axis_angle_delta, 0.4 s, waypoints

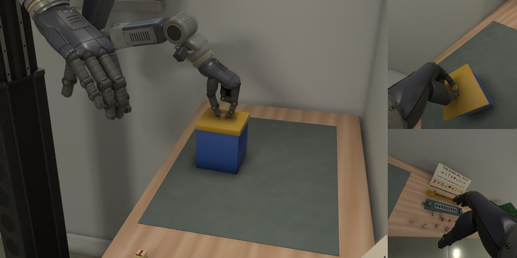R 462 -240 357, 0 0 -100, 100 0 0, 96, tips 15 -12 123, 21 106 124, 4 106 125, -13 107 122, -28 104 102. L 399 252 142, 1 -1 -100, -94 -34 -1, 3, tips 15 -35 124, 15 -61 126, 7 -45 64, -11 -42 57, -22 -41 52. Base. Camera 966 -708 625, -51 74 -43, 82 57 0

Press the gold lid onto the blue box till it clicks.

right position: 0.0 0.0 0.0; rotation: -0.48 -0.88 -0.01 0.1
left position: 0.0 0.0 -0.5; rotation: 0.17 -0.93 -0.32 0.1; gripper: 0.0; thumb: 0.1 -0.8 -0.2; index: 0.1 0.8 -0.2; middle: 0.0 0.0 0.0; ring: 0.0 0.0 0.0; little: 0.1 0.0 0.0
